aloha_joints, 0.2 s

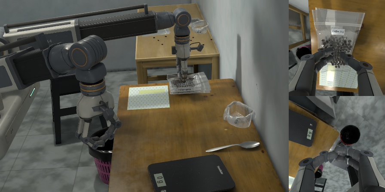R joints 32 109 97 1 -109 114, 468 -427 192, 0 1 -100, -83 -56 -1, 0, tips 0 -6 129, 12 3 130, -12 4 130. L joints 7 93 261 0 -93 87, 725 256 61, 0 0 -100, 8 -100 0, 16, tips 0 16 145, 12 -18 147, -12 -16 147. Torso joints 463. Camera 615 -1352 766, -3 90 -44, 100 0 -7
[0.128, 1.620, 0.261, 0.002, -1.623, 1.526, 0.13, 0.000, 0.016, 0.145, 0.012, -0.018, 0.147, -0.012, -0.016, 0.147, 0.556, 1.894, 0.097, 0.011, -1.899, 1.989, 0.00, 0.000, -0.006, 0.129, 0.012, 0.003, 0.130, -0.012, 0.004, 0.130, 0.463]

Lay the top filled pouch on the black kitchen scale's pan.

[0.128, 1.637, 0.261, 0.002, -1.640, 1.526, 0.06, 0.000, 0.012, 0.146, 0.012, -0.013, 0.147, -0.012, -0.012, 0.147, 0.556, 1.894, 0.097, 0.011, -1.899, 1.989, 0.00, 0.000, -0.005, 0.128, 0.012, 0.002, 0.130, -0.012, 0.004, 0.130, 0.463]
